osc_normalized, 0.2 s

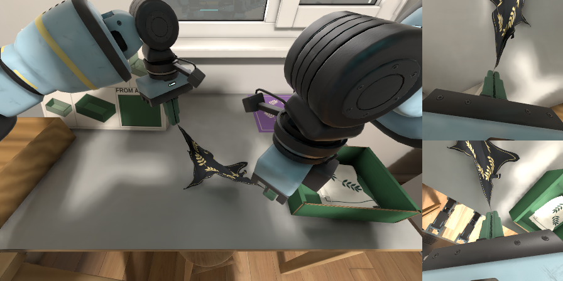R 373 -107 894, 1 0 -100, 71 -70 1, 2. L 577 99 891, 0 0 -100, -71 70 0, 2. Base. Head 0 46. Camera 241 0 1155, 70 0 -72, 0 -100 0

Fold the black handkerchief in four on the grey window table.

[0.001, 0.005, 0.121, 0.000, 0.000, 0.000, 1.00, -0.006, 0.000, 0.124, 0.000, 0.000, 0.000, 0.96, 0.000, 0.000, 0.000, 0.000, 0.000]
